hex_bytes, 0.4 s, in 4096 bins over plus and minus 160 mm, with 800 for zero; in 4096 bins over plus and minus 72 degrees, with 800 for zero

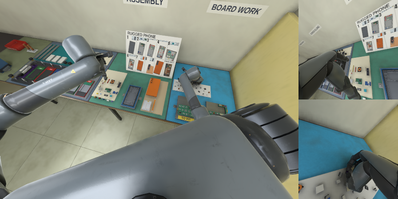R 363 670 510, -1 100 -1, 88 1 47, 0, tips 17 36 108, 25 55 110, 6 44 75, -13 40 67. L -253 408 409, 0 100 0, 34 0 -94, 96, tips 17 13 122, 29 -106 123, 6 -107 125, -18 -107 121. Base. Camera 676, 0 88 48, 100 0 0

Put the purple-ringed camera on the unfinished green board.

8018007B5800800800FFF80A8387E97FF7C87EA8008007D18037F77D6800800800800800800000800800800800800800800800800800800800800800800
